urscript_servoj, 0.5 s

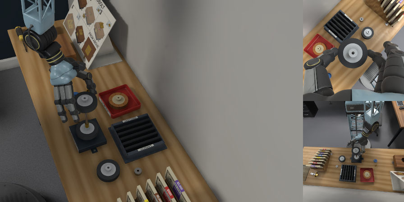R joints -6 42 10 141 66 -40 89, 524 -8 1033, 34 -42 -84, -78 -62 0, 83, tips 0 -57 176, 30 95 177, 0 50 178, -30 96 176. Torso joints 743. Camera 297 -812 1944, 37 57 -74, 89 -45 9
servoj([-0.1125, 0.7339, 0.1802, 2.4620, 1.1536, -0.6964, 1.5614])
rq_move(115)
set_thumb([0.000, -0.057, 0.176])
set_index([0.030, 0.095, 0.177])
set_middle([0.000, 0.050, 0.178])
set_ring([-0.030, 0.096, 0.176])
set_torso([0.743])

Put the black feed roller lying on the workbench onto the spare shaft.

servoj([-0.1103, 0.7565, 0.1815, 2.4565, 1.1336, -0.7065, 1.5824])
rq_move(140)
set_thumb([0.000, -0.040, 0.175])
set_middle([0.000, 0.026, 0.175])
